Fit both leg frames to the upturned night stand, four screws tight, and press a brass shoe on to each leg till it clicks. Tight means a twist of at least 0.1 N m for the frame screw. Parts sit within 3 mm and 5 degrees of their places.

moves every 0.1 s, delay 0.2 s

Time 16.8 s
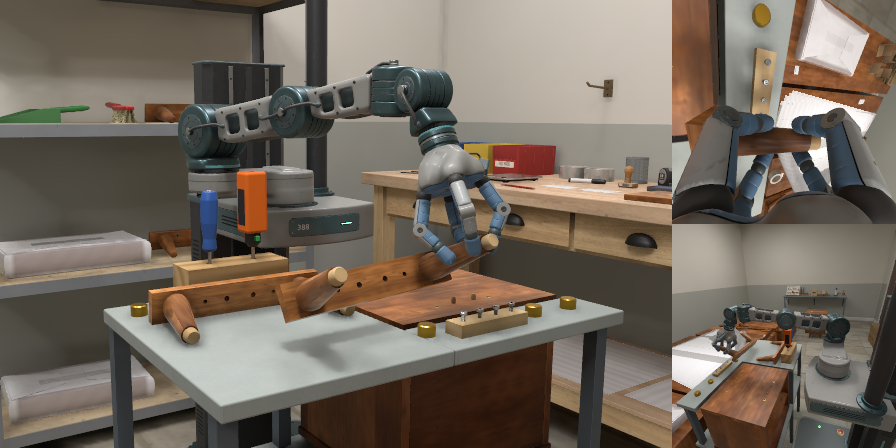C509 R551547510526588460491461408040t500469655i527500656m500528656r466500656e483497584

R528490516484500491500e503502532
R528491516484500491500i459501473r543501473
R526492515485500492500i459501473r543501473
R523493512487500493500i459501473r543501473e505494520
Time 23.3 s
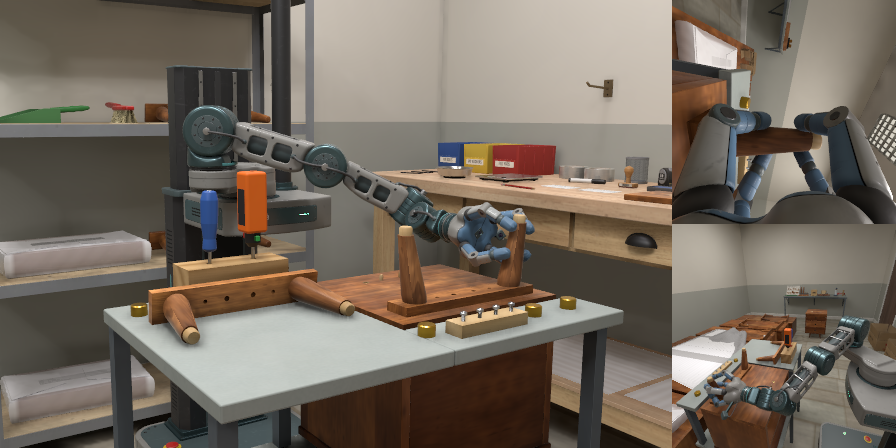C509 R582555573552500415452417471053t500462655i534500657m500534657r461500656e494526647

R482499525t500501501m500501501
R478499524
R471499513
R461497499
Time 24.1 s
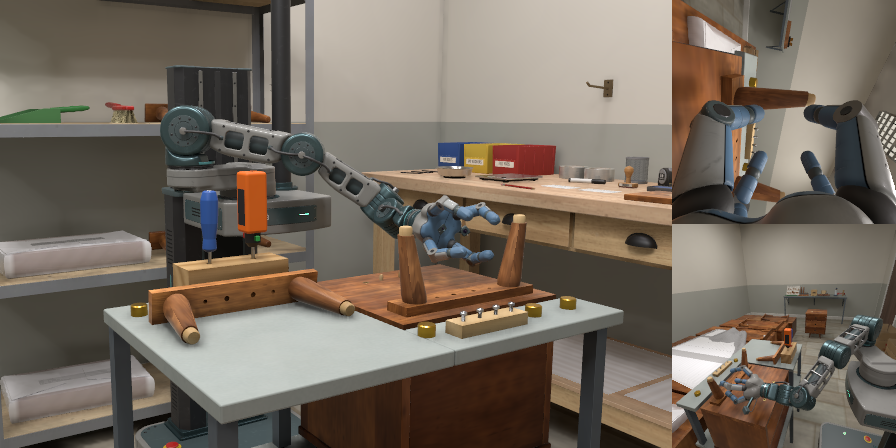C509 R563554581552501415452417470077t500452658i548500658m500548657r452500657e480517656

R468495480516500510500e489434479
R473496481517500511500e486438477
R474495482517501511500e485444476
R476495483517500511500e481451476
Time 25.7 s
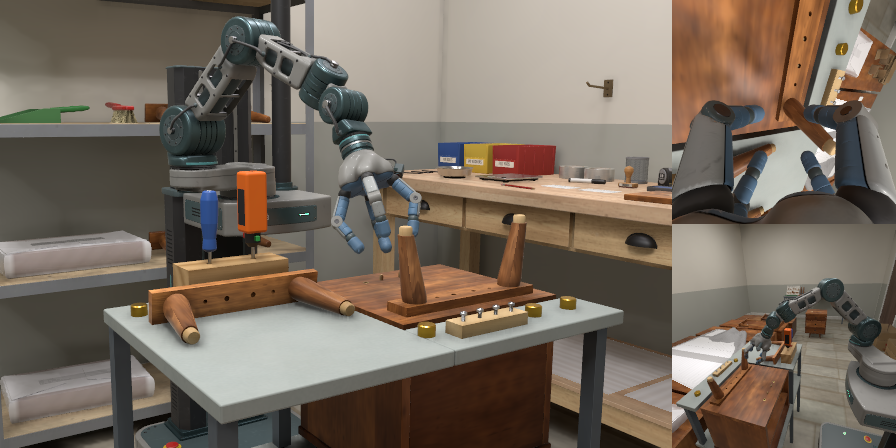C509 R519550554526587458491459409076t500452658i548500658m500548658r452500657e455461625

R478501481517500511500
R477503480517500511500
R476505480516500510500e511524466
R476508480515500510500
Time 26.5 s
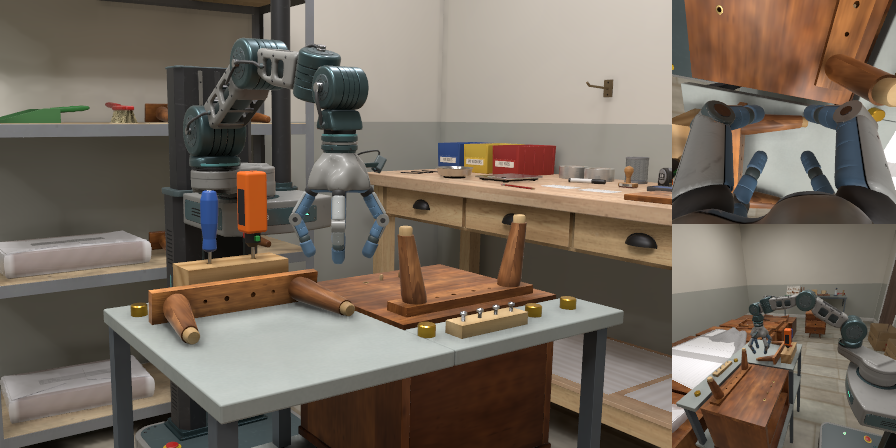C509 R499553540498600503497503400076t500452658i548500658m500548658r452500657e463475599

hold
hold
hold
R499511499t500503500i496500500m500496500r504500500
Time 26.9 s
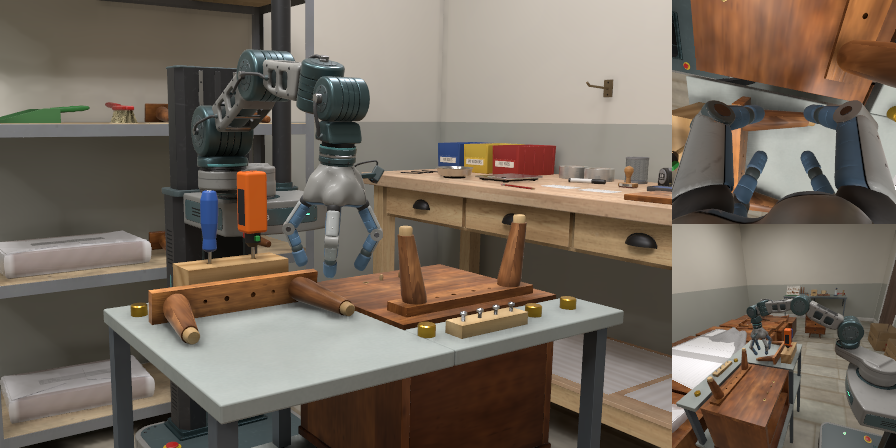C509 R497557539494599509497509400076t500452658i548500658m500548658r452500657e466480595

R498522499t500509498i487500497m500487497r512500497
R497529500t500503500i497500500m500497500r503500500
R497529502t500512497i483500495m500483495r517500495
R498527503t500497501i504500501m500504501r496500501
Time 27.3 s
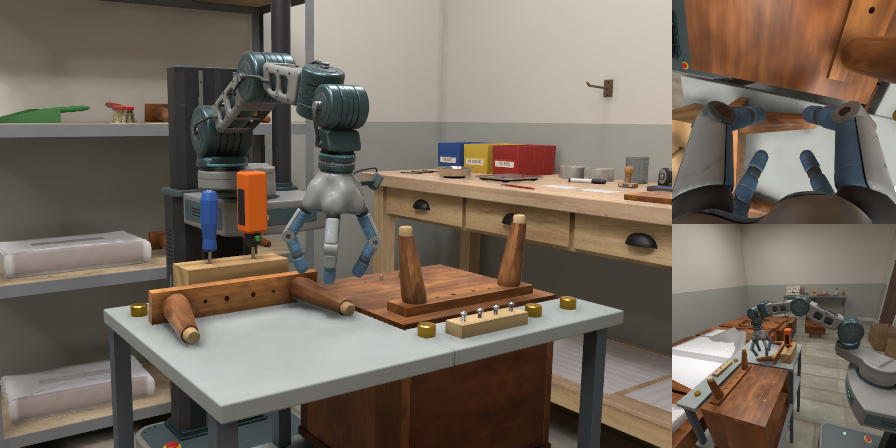C509 R497561538494599509497509400069t500456657i544500657m500544657r456500657e466481594

R499521502t500496501i505500501
R500512501
Rr496500501
R500500500
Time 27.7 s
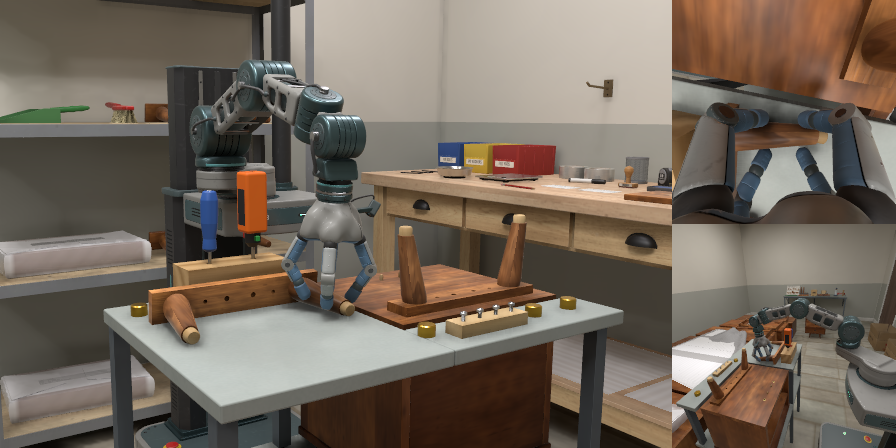C509 R496573539494599509497509400063t500458657i540500657m500540656r460500656e466485593

hold
hold
R500500500t500505500i496500500m500496500r504500500
R500501500
Rt500505500i495500500m500496500r504500500
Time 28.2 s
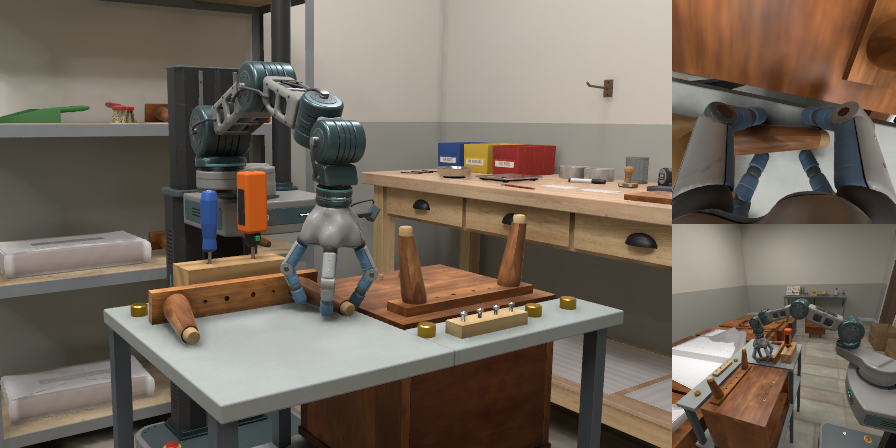C509 R496574539494599508497508400069t500456658i544500657m500544657r456500657e466485593

Rt500505500i496500500m500496500r504500500
Rt500505500i496500500m500496500r504500500
Rt500502500i496500500m500496500r504500500
Rt500499499i496500500m500496500r499500500
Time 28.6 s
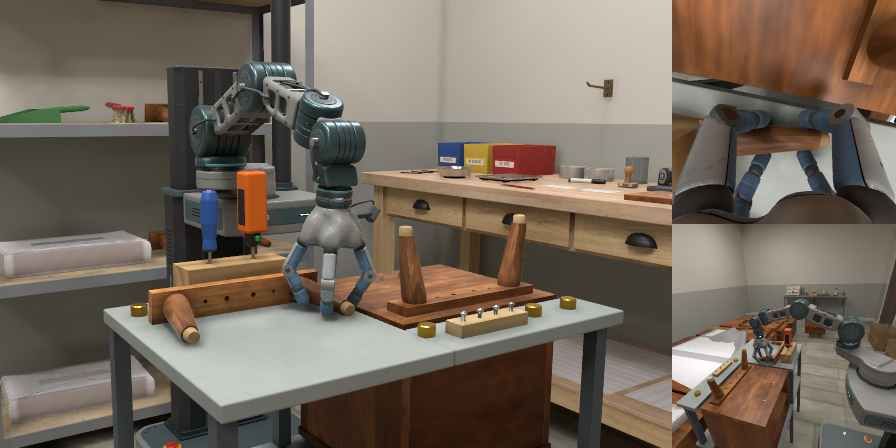C509 R496574539494599508497508400057t500463658i538500657m500539657r461500657e466485593

Ri496500500m500496500
Ri496500500m500496500
Rt500499500i496500500m500496500
Ri496500500m500496500
Rt500505499i492500497m500492497r509500498
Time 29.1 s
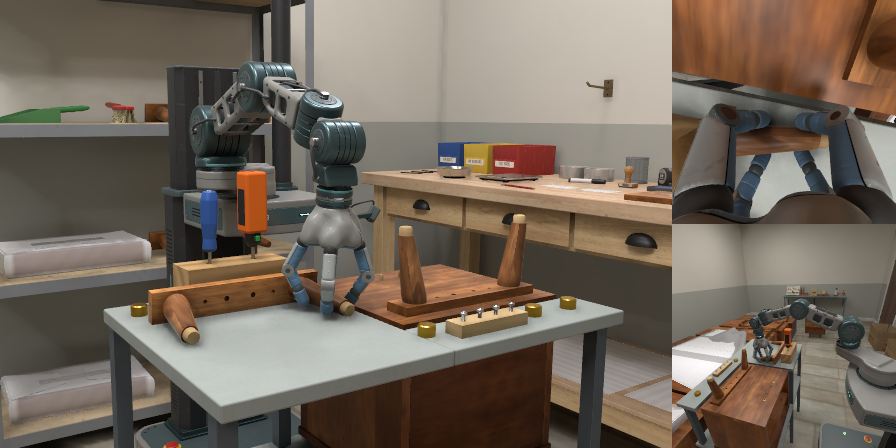C509 R496574539494599508497508400052t500462657i532500657m500533657r460500657e466485593

Rt500518494i474500488m500474488r528500489
Rt500528487i459500475m500460475r543500477
Rt500528486i456500471m500457472r544500474
Rr542500475
Ri458500472
R500497500
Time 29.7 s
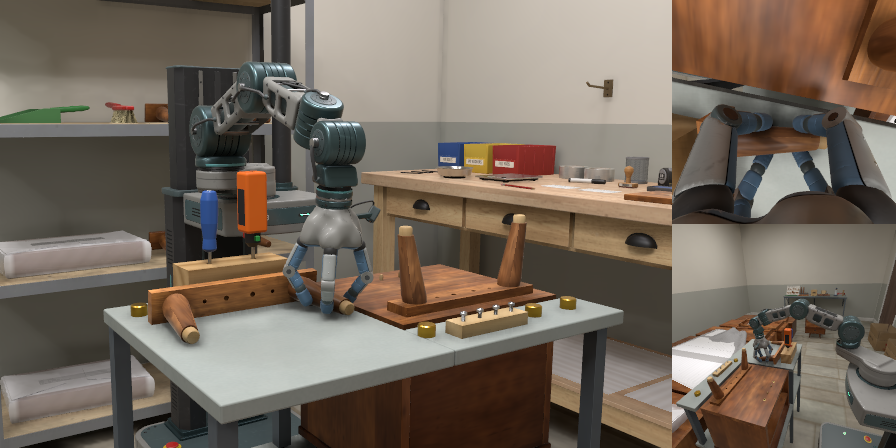C509 R496574539494599508497508400043t500467655i529500656m500529656r466500656e466486593

R500485500e497496503
R500471501499500499500e493488506
R502458503495501497500
R506450506491501495500
R513449511489500493500
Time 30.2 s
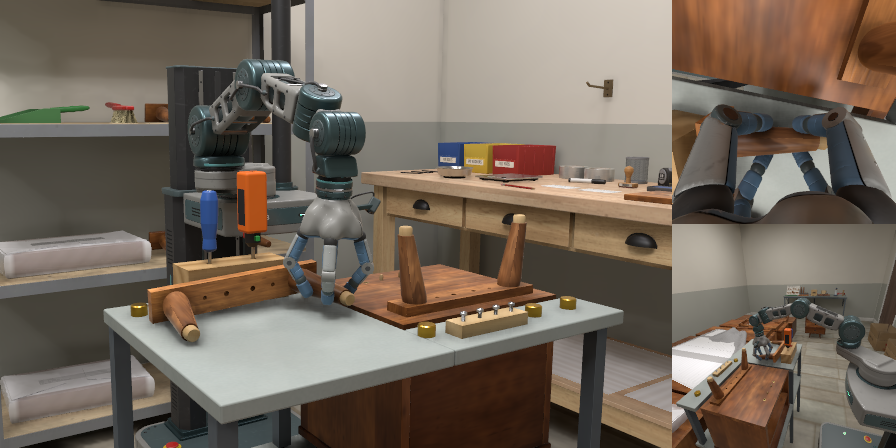C509 R496568539496600508497508400043t500467655i528500656m500529656r466500656e464483594

R520454515488500493500t500525488i459501473
R528462519486500493500
R534469523485500492500
R537477526485500492500i460501473r543501474e497484536
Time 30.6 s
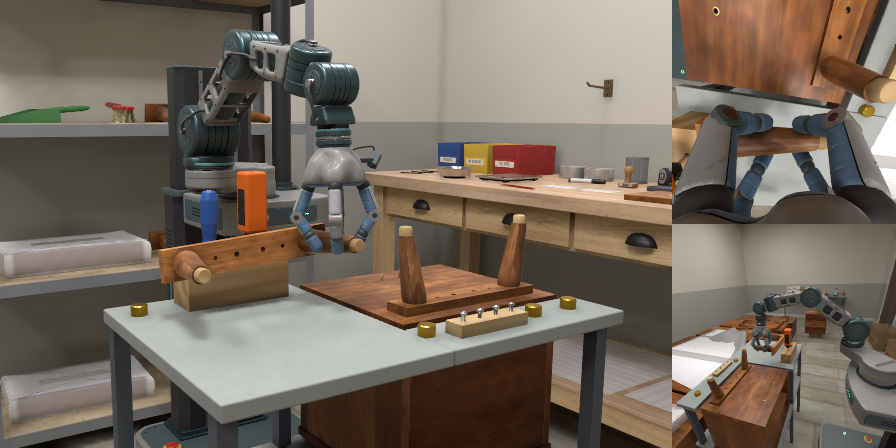C509 R501549543506600493496493400043t500467655i528500656m500529656r466500656e458468606

R537484526485500492500e498488535
R539490526485500492500
R539494527485500492500i460501474m501459473r543501474
R539497527484500491500i460501474m501459473r543501474
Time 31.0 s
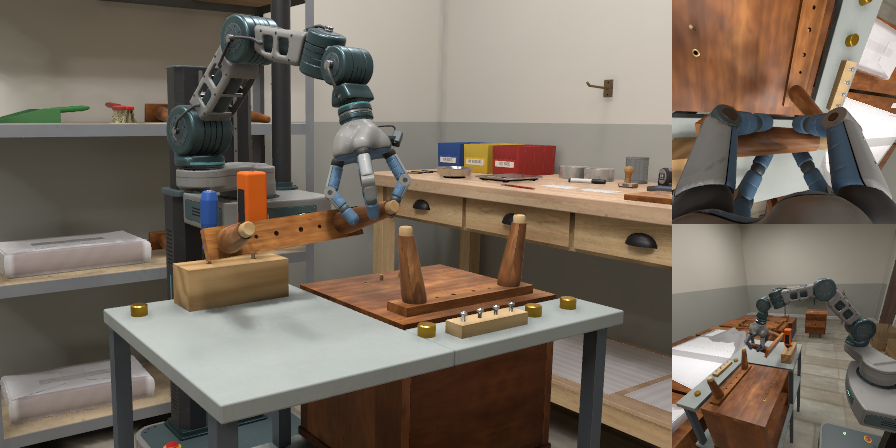C509 R517539552519594471493472404043t500467655i528500656m500529656r466500656e456460621

R538500526484500491500i460501474m501459473r543501474
R539503527484500491500i460501474m501459473r543501474
R541506527484500492500i459501473r543502474
R542509528484500492500i459502473r543502474e527517522
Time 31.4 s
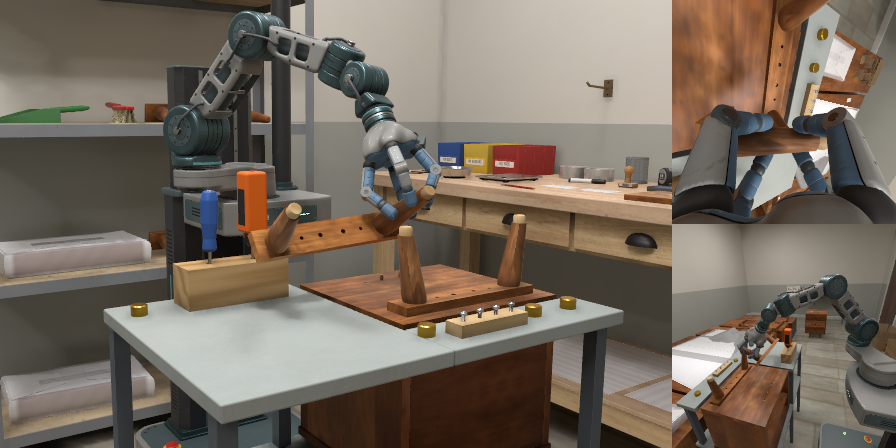C509 R534537562531581451488452413043t500467655i528500656m500529656r466500656e459458632

R542511528485500492500i460502474m501459473r543502474e531522521
R542514528485500492500i460502474m501459473r543502474
R542517527486500492500i459502473m501459472r543502474
R540520525487500493500i459502473m501459472r543502474
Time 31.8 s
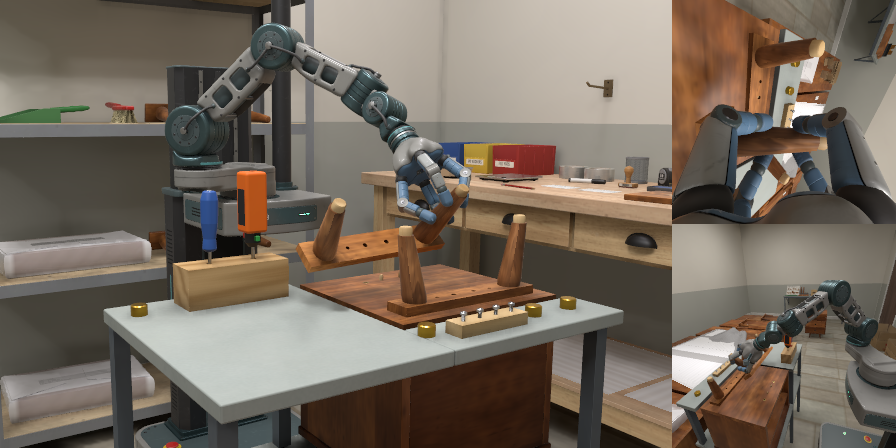C509 R552540572541564435480437425043t500467655i528500656m500529656r466500656e470464640

R535520522489500494500i460502474m501459473r543502474
R527517518491500496500i460502474m501459473r543502474
R518514512494500498500i460502474m501459473r543502474
R508507506i460502474m501459473r543502474
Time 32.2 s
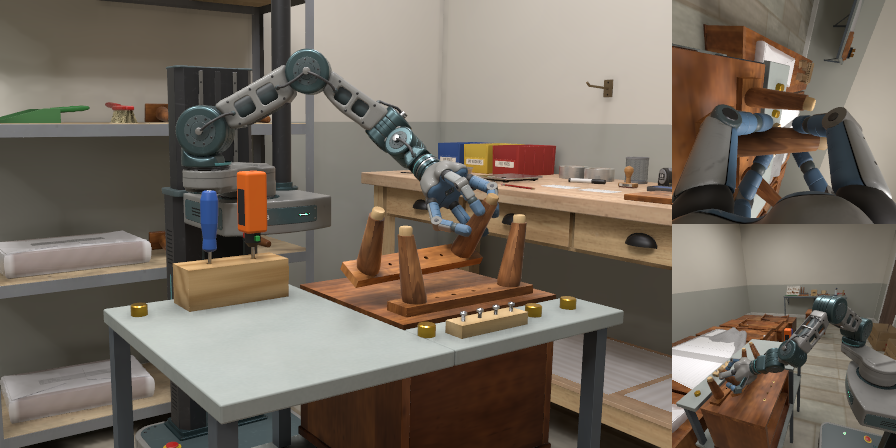C509 R569547582547546425472427438043t500467655i528500656m500529656r466500656e486477647

R502502501i460502474m501459473r543502474
Ri460502474m501459473r543502474
R500500500499500502500i460502474m501459473r543503474
Ri460503474m501458473r543503474
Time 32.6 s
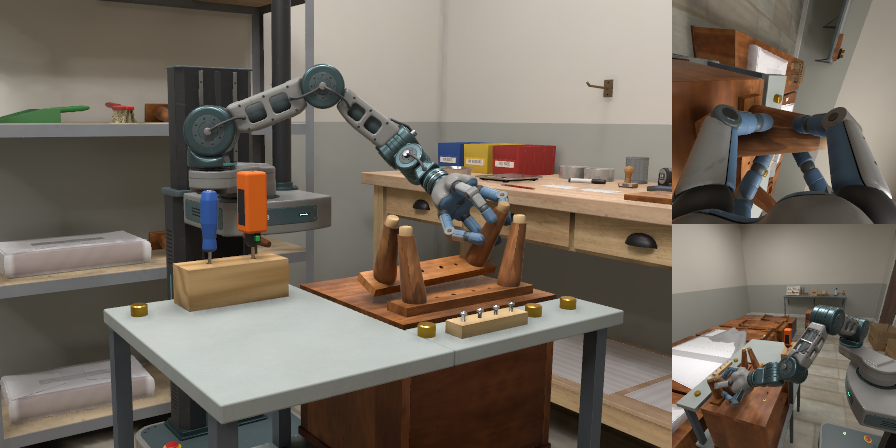C509 R574551585548541423470425441043t500467655i528500656m500529656r466500656e492483650

Rt500525489i460503474m501458473r543503474
R499499500499500501500i460503474m501458473r543503474 B496500500
Ri460503474m501458473r543503474 B485500500
Ri460503474m501458473r543503474 B470500500
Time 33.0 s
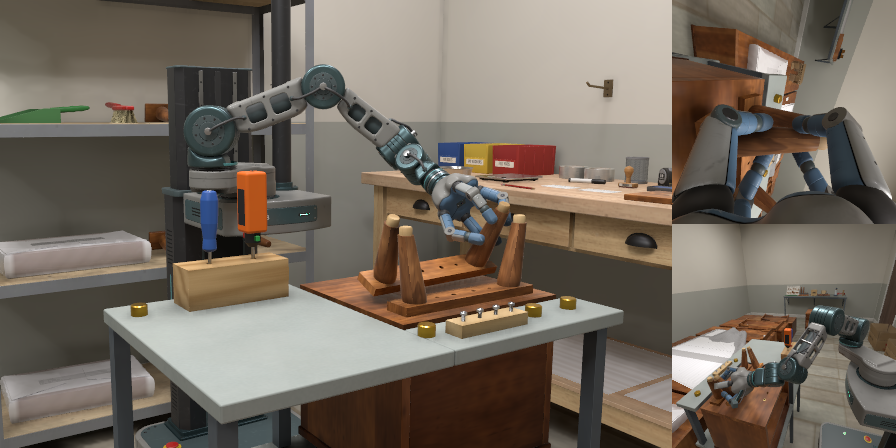C509 R574551585548541423470425441043t500467655i528500656m500529656r466500656e492483650

Ri460503474m501458473r543503474 B457500500
Ri460503474m501458472r543503474 B448500500
Ri460503474m501458472r543503474 B446500500
Ri460503474m501458472r543503474 B450500501
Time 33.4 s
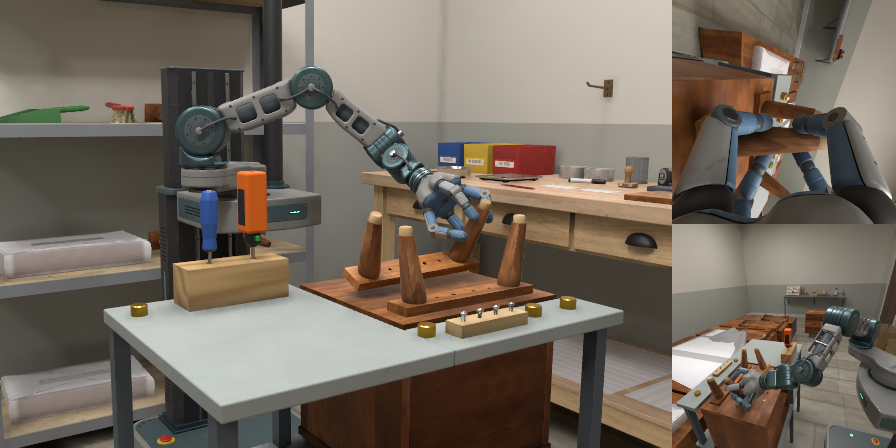C509 R566551597548541422470425442043t500467655i528500656m500529656r466500656e486483660

Ri460503474m501458472r543503473 B458500501
Ri460503474m501458472r542503474 B471500500
Rt500524489i460503474m501458472r542503474 B486500500
Ri460503474m501458472r542503474
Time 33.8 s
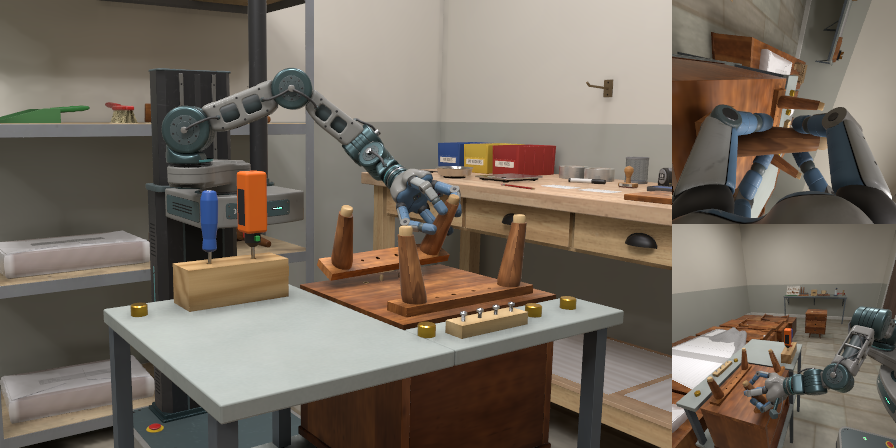C509 R555551615548541422470425442043t500467655i528500656m500529656r466500656e474483678

Ri460503474m502458472r542503474
Ri460503474m502458472r542503474
Ri460503474m502458472r542503474
Ri460503474m502458472r542503474
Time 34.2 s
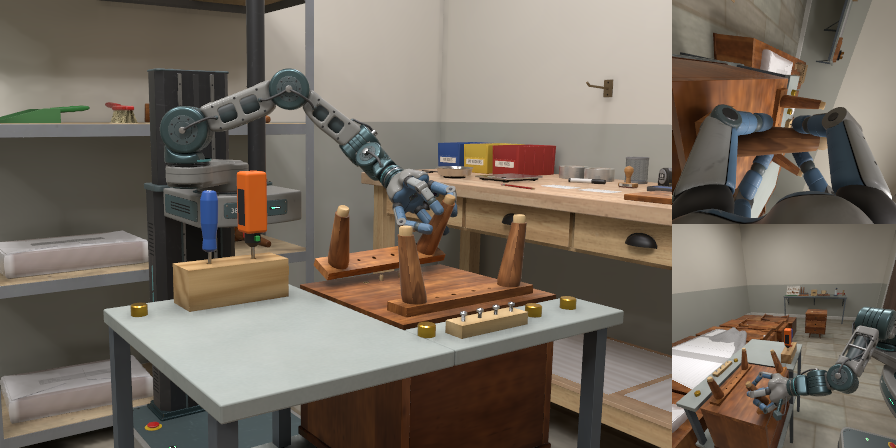C509 R554551616548541423470425442043t500467655i528500656m500529656r466500656e472483681

Ri460503474m502458472r542503473
Ri460503474m502458472r542503473
Ri460503474m502458472r542503473
Ri460503474m502458472r542503474
Ri460503474m502458472r542503474
R500499501498500500500i460503475m502458472r542503474
R499498501494500498500i460504475m502458472r542504474
R499497501490500496500i460504475m502458472r542504474
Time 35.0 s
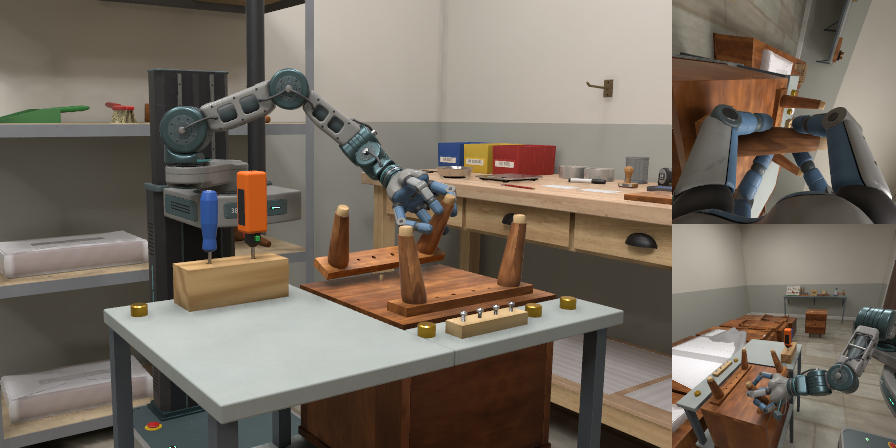C509 R554551616548540422470425442043t500467655i528500656m500529656r466500656e472483681

R499497501487500493500i460504475m502458472r542504474
R499496502485500492500i460504474m502458472r542504474
R499497502485500492500i459504473m502458472r542504474
R499496502486500492500i460504474m502458472r542504474
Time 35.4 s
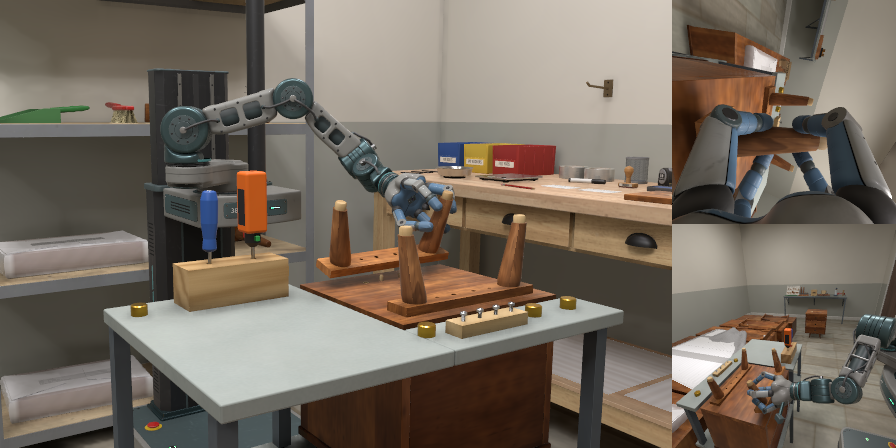C509 R554550616551525418463420453043t500467655i528500656m500529656r466500656e474488683

R499497502488500494500i460504474m502458472r542504474
R499500502490500496500i460504475m502458472r542504474
R499507501494500498500i460504474m502458472r542504474
R499510500i460504475m502458472r542504474
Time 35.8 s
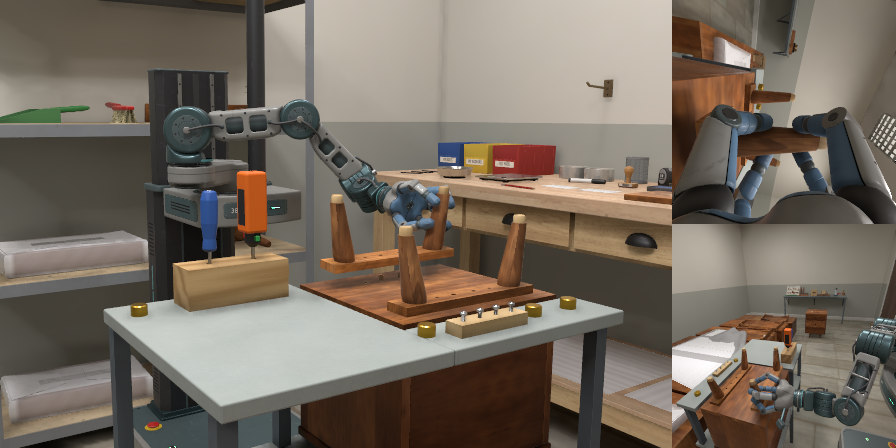C509 R554548617553504415454418467043t500467655i528500656m500529656r466500656e477500686

R500506500i460504474m502458472r542504474
Rt500523490i460504474m502458472r542504474
Ri460504474m502458472r542504474
R499500500499500501500i460504474m502458472r542504474
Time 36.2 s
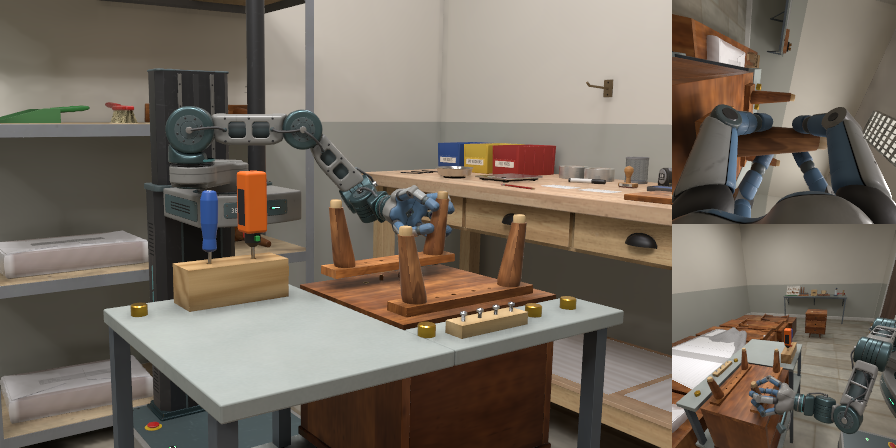C509 R553551617553500415452417470043t500467655i528500656m500529656r466500656e479507687

Ri460504475m502458472r542504474
Ri460504475m502458472r542504474
R500502499498501501500i460504474m502458472r542504474
R501506498i460504474m502458472r542504474
R501509498498501501500i460504474m502458472r542504474
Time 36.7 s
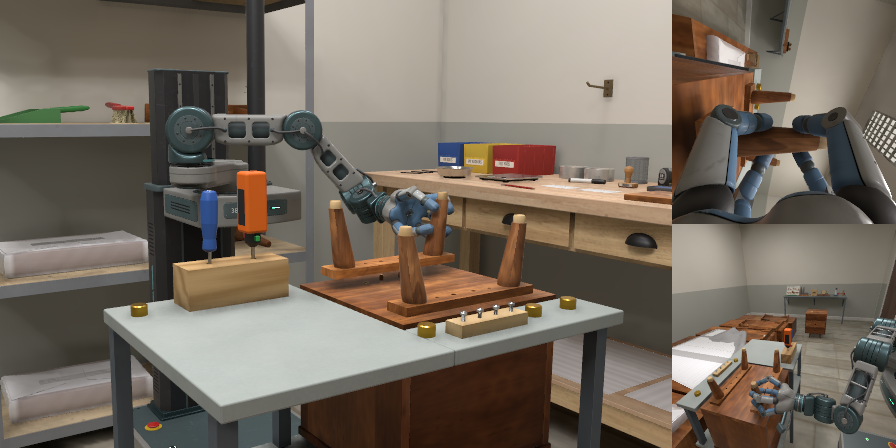C509 R553551617553500415452417470043t500467655i528500656m500529656r466500656e479507687

R500509500i460504474m502458472r542504474
R499509500i460504474m502458472r542504474
R500509500i460504474m502458472r542504474
R500507500499500501500i460504474m502458472r542504474
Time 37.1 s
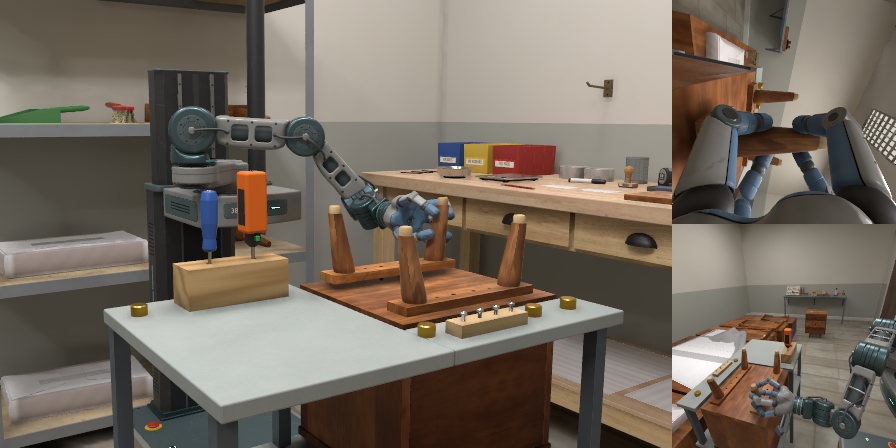C509 R553554617552499414452417472043t500467655i528500656m500529656r466500656e480511686

Ri460504474m502458472r541504474
Ri459504473m502458472r541504474
Ri459504473m502458471r541504474
Ri459504473m503458471r541504474
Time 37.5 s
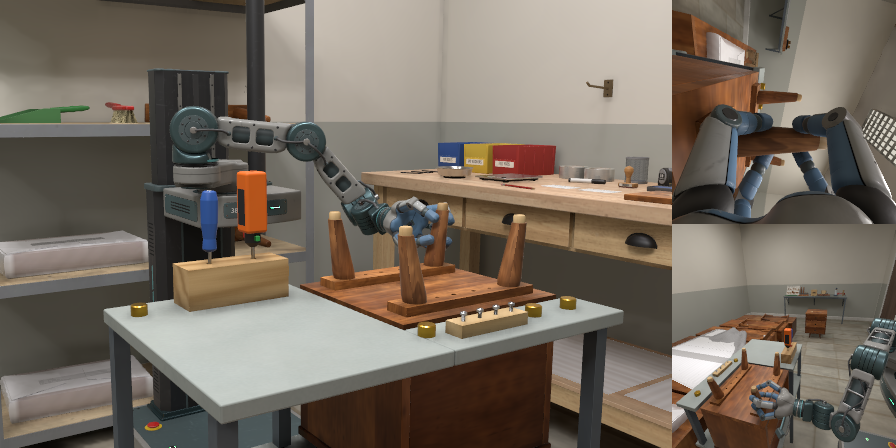C509 R554557617552498415451417472043t500467655i528500656m500529656r466500656e481514686

R499502500500500500500t500514495i473503487m502472486r527503488
Rt500502499i495501498m500495498r505501498
R500503500t500498500i502500500m500502500r498500500
Rt500497500i503500500m500504500r497500500
Rt500492501i511500500m500511500r492500500
Rt500486501i517500500m500516500r488500500
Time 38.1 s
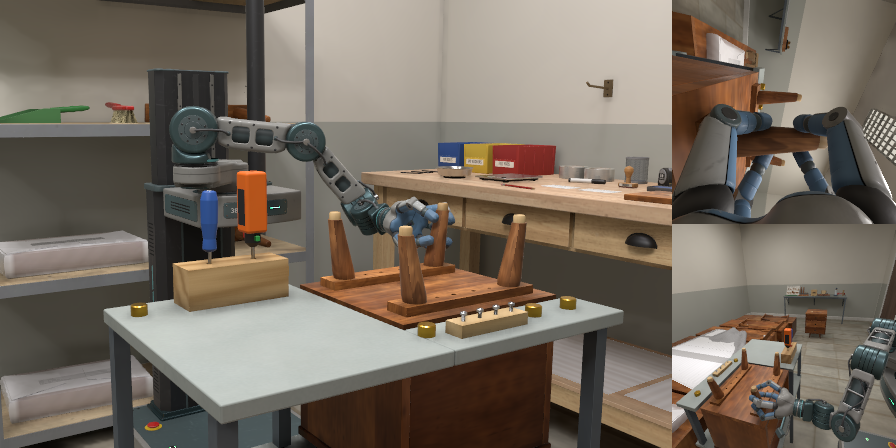C509 R553557617552498415451417472046t500465655i530500656m500531656r464500656e481514686

R497500505t500487502i515500501m500515501r487500501
R490500515t500495501i508500501m500508501r494500501
R485500523m500502501r499500501
R484499524500499502500
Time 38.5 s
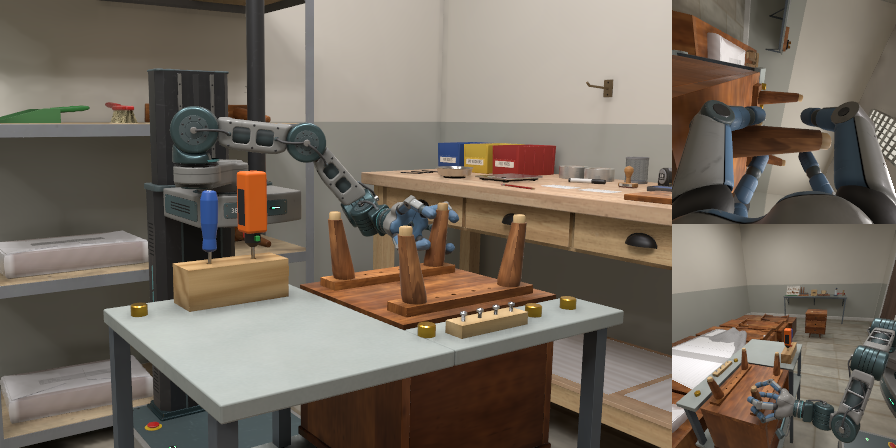C509 R553558617552498415451417472074t500452657i545500657m500545657r453500657e481514687

R485499518500497506500
R483497510501494511500r501500500
R482496502501493515500
R483495495501492516500
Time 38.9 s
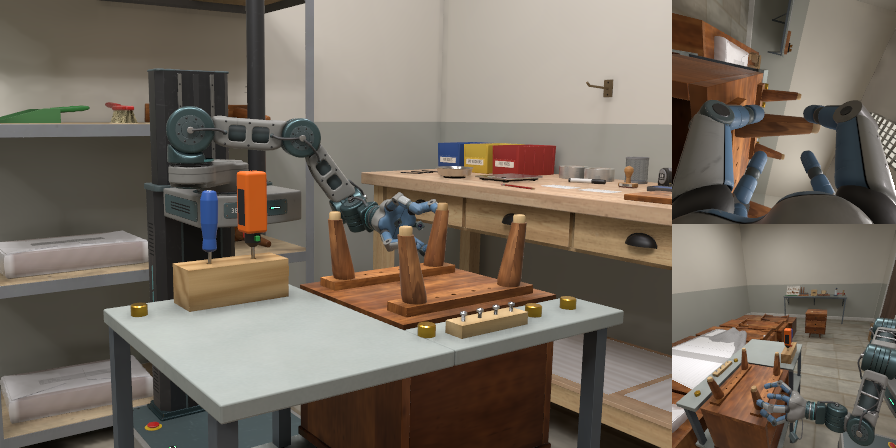C509 R547558626554501416455415471076t500452657i547500657m500547658r452500657e476511693

R486496490502491516500
R487495487502491517500
R488495487502492517500e492455479
R490496487502492517500e492457477
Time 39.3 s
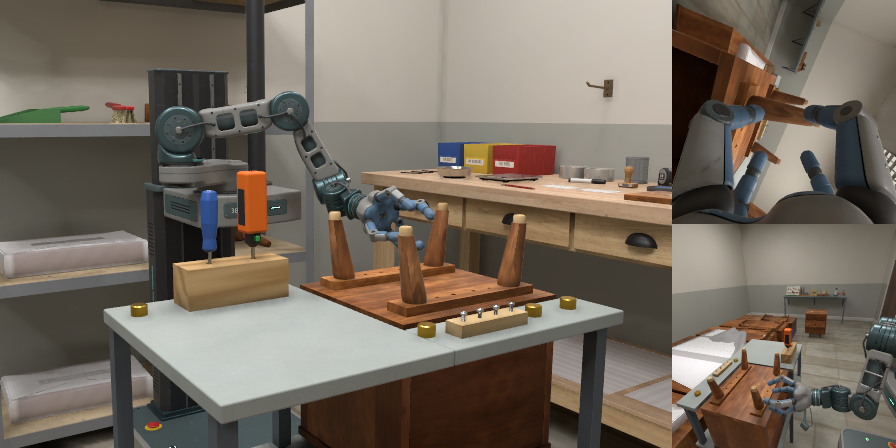C509 R540556626562515423479409465076t500452657i547500657m500547658r452500657e470493690

R491496487502491517500e489459475
R490495487502491516500
R491495487501491516500
R493496487501491517500
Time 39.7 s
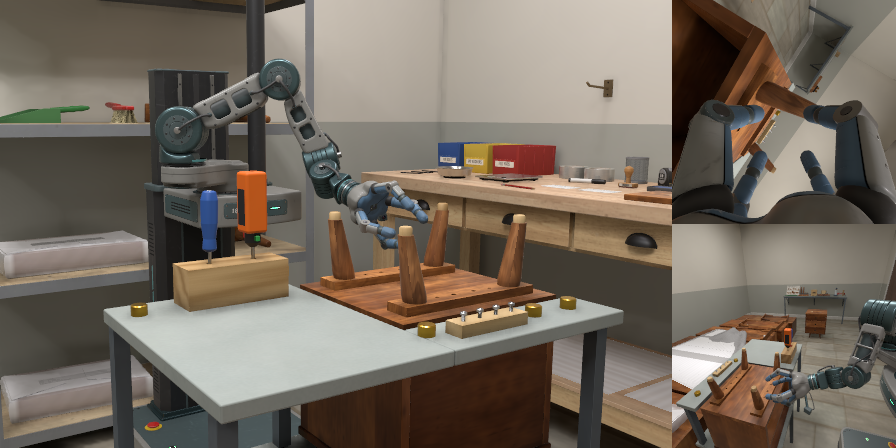C509 R536555621565533431506408462076t500452657i547500657m500547658r452500657e465475681

R493496488502491517500
R493495488502491517500
R493495488502491517500
R493496488502491517500
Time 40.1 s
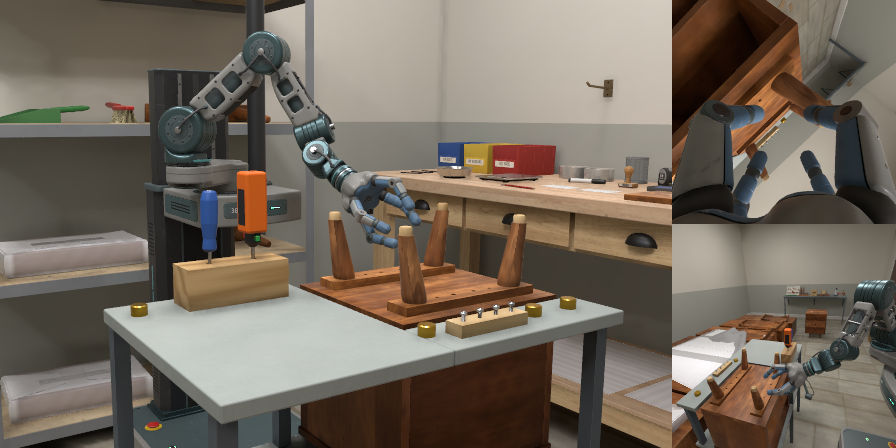C509 R532554616563550441532413462076t500452657i547500657m500547658r452500657e458461671

R493496487501491517500
R493496487501491517500
R492496487502491517500
R492495486502491516500
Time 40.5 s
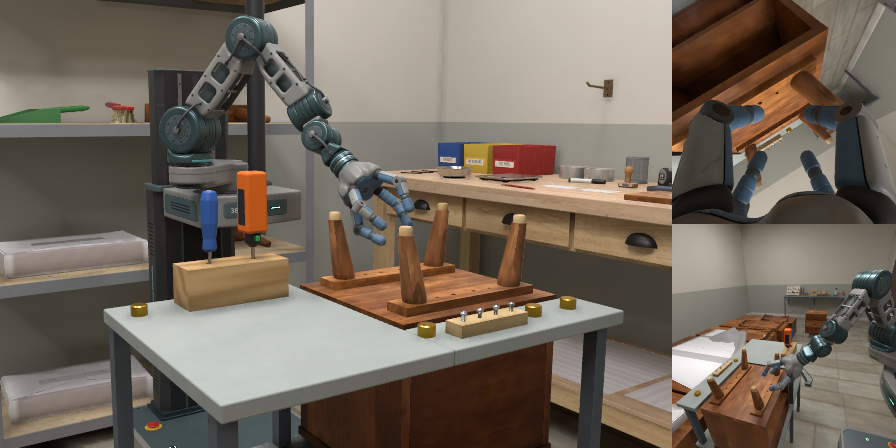C509 R529552611556566450557425466076t500452657i547500657m500547658r452500657e451455665

R492495486501491516500
R492496486501491517500
R490496485502492517500
R489496485502492515500
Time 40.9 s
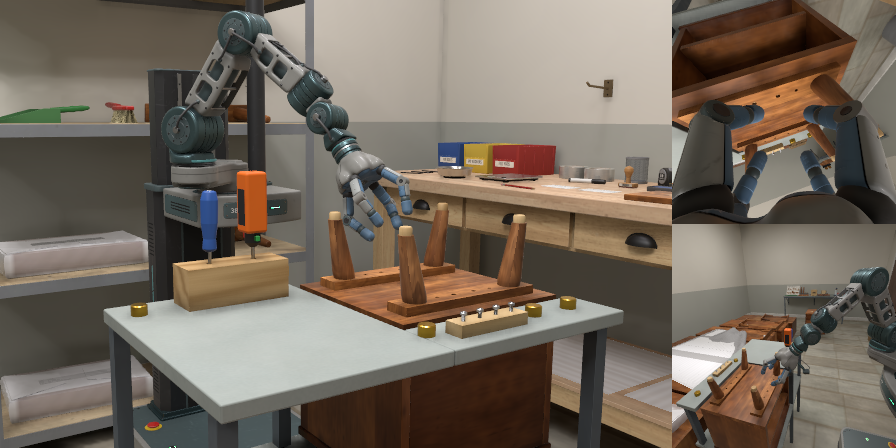C509 R525551606545579458577442473076t500452657i547500657m500547658r452500657e448453661

R490496486501493513500
R492496489501494511500
R494497492500497508500
R496499496500499503500
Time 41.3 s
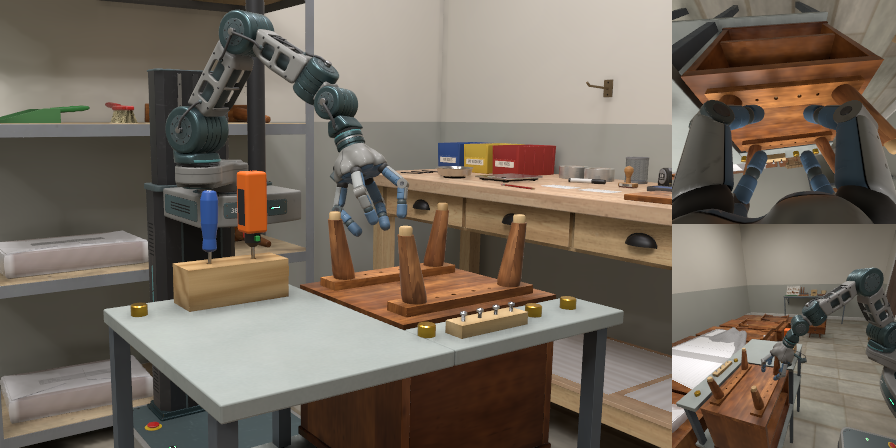C509 R520549600531588465590461482076t500452657i547500657m500547658r452500657e450453658

hold
R499500500500500500500
hold
hold
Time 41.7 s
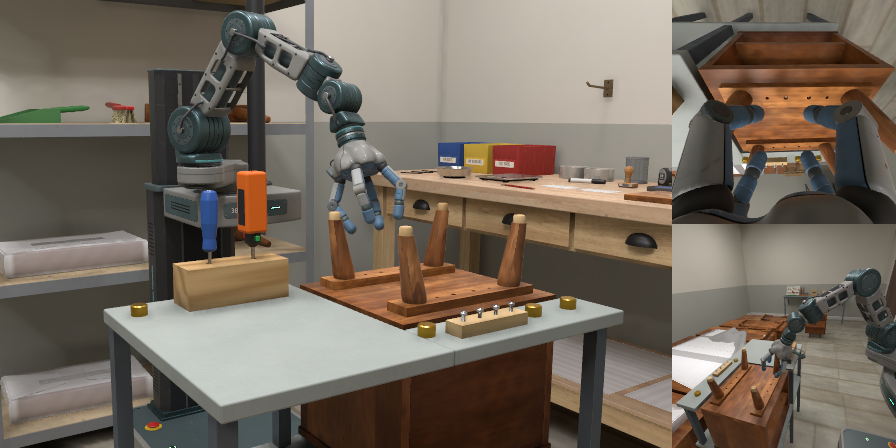C509 R518549598526591467593468485076t500452657i547500657m500547658r452500657e451454656

B504500500
B513500500
B524500500
B535500500
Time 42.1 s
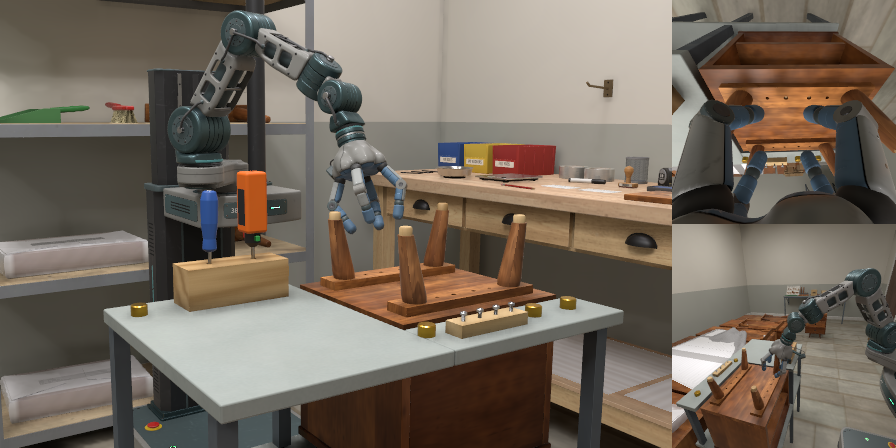C509 R518549598526591467593468485076t500452657i547500657m500547658r452500657e451454656

B544500500
B552500500
B558500500
B562500500
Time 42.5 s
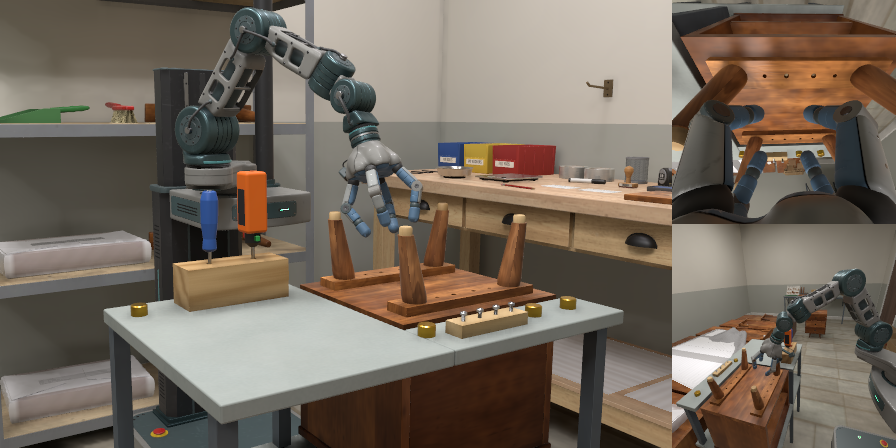C509 R526549586526591467593468485076t500452657i547500657m500547658r452500657e459454644

B564500500
B565500501
B564500501
B561500500
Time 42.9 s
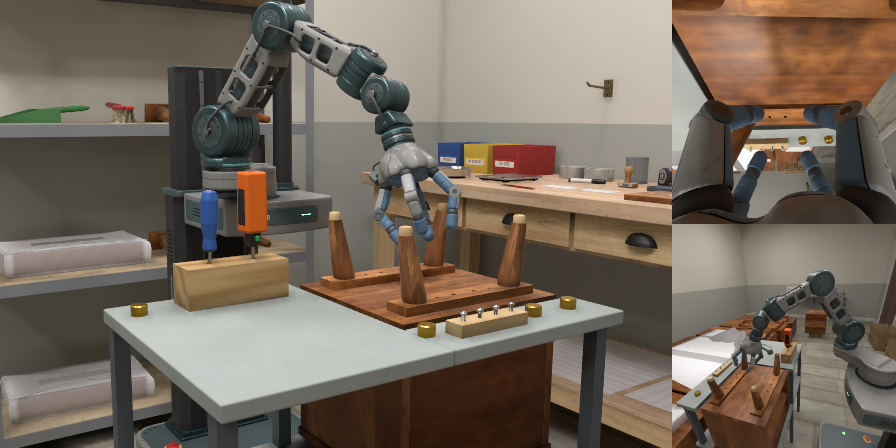C509 R541549563526591467593468485076t500452657i547500657m500547658r452500657e474454621

B555500500
R500499500 B548500500
B541500500
B532500500
